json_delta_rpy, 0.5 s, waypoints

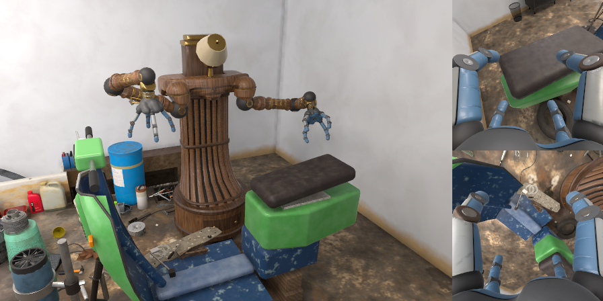R 546 -503 819, -1 0 -100, 1 100 0, 195, tips 0 -110 179, 109 0 179, 0 109 179, -109 0 179. L 629 468 703, 77 -27 -58, 1 -90 43, 156, tips 0 88 179, 87 0 179, 0 -87 179, -87 0 179. Camera 2182 -771 1390, -85 35 -39, 38 92 0

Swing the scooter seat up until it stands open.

{"right": {"position": {"x": 4.2, "y": -4.5, "z": -0.2}, "rotation": {"roll": -0.1, "pitch": 0.0, "yaw": 0.0}}, "left": {"position": {"x": -14.0, "y": 7.2, "z": -46.8}, "rotation": {"roll": -5.2, "pitch": -10.6, "yaw": 2.8}, "thumb": {"thumb_x": 0.0, "thumb_y": 0.4, "thumb_z": 0.2}, "index": {"index_x": 0.4, "index_y": 0.0, "index_z": -0.5}, "middle": {"middle_x": 0.0, "middle_y": -0.4, "middle_z": 0.3}, "ring": {"ring_x": -0.6, "ring_y": 0.0, "ring_z": 0.1}}}
